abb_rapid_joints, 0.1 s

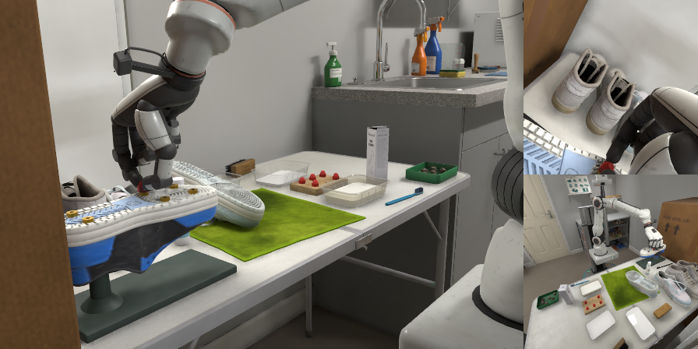R joints -41 4 106 -52 54 52, 552 321 858, 4 0 -100, 100 -6 3, 2, tips 25 50 155, 26 82 157, 9 64 89, -14 61 80, -32 60 72. Torso joints 282. Base. Camera -112 767 1072, 66 -71 -24, -74 -67 -3
MoveAbsJ [-41.3,4.4,106.2,-52.0,53.8,52.0], vmax, fine, tool0;
g_MoveTo 1.9;
Set_thumb [25.3,49.7,154.9];
Set_index [26.3,82.2,157.3];
Set_middle [9.3,63.7,89.3];
Set_ring [-14.3,60.8,79.7];
Set_little [-31.6,59.8,72.1];
Set_torso [282.1];
Set_base [0.0,0.0,0.0];

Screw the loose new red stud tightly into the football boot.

MoveAbsJ [-45.6,10.9,98.4,-62.4,74.2,66.5], vmax, fine, tool0;
g_MoveTo 0.4;
Set_thumb [25.1,58.6,150.9];
Set_index [27.9,72.2,152.1];
Set_middle [9.3,63.7,89.1];
Set_ring [-14.5,61.1,79.5];
Set_little [-30.9,59.3,72.9];
Set_base [0.1,-0.2,0.0];
